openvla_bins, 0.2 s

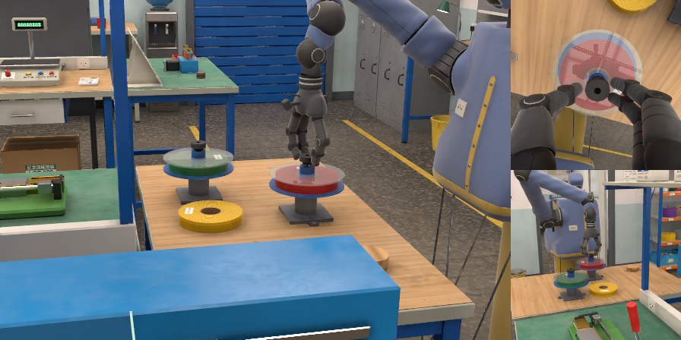R 139 -41 1823, -1 95 30, -48 -27 84, 46, tips 0 -35 176, 15 34 178, -15 33 179. Camera 676, 1 -95 -30

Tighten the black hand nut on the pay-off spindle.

128 128 128 129 58 106 76 128 128 128 128 128 128 128 128 128
